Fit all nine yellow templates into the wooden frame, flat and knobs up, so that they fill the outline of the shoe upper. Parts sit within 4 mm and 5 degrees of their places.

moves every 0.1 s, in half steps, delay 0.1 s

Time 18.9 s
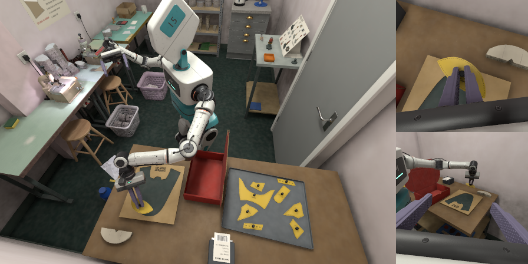C552 R371664500539523411408510462128e392700586 L426740316523584450409500459012e485686367

L516594513501464503500
L512576511501472503500
L509556509502480501500
L504538505500488500500
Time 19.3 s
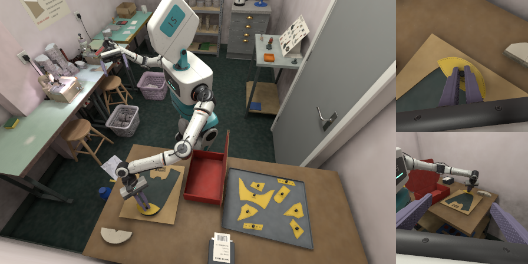C552 R371664500539523411408510462128e393700586 L429756319532584457419500441012e480691370

L500528500
L500520500
L500514500
hold
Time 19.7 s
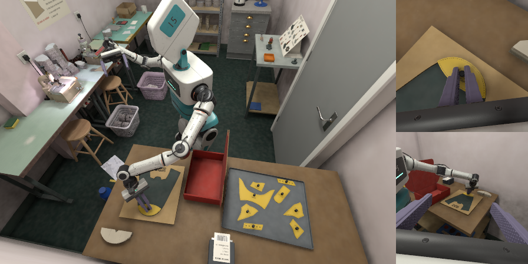C552 R371664500539523411408510462128e393700586 L430763319533584458421500438012e477694373

hold
hold
L498498504
L497500505
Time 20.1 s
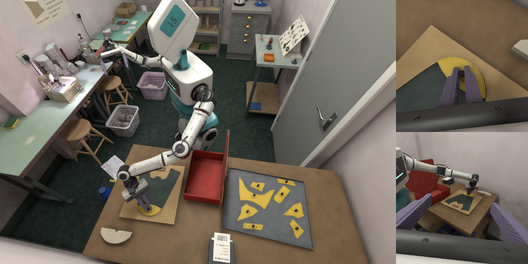C552 R371664500539523411408510462128e393700586 L429763319533584458421500438012e477694373

hold
L499504502
L500504500
L500504500
